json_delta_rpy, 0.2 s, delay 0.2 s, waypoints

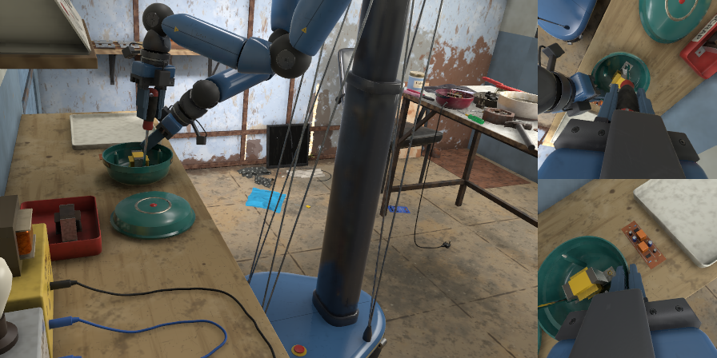R 480 -159 859, 65 -28 -70, -41 -91 -2, 11. L 491 -45 985, 13 5 -99, 89 43 14, 33. Base. Camera 665 1119 1350, -37 -83 -41, -93 37 8

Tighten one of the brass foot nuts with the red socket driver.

{"right": {"position": {"x": 0.2, "y": -0.8, "z": -0.7}, "rotation": {"roll": -0.9, "pitch": 0.4, "yaw": -0.2}, "grip": 0.00}, "left": {"position": {"x": 4.2, "y": 1.5, "z": -1.2}, "rotation": {"roll": 3.4, "pitch": 2.6, "yaw": -32.8}, "grip": 0.00}, "base": {"forward": -0.1, "left": 0.2, "turn_left": 0.0}}
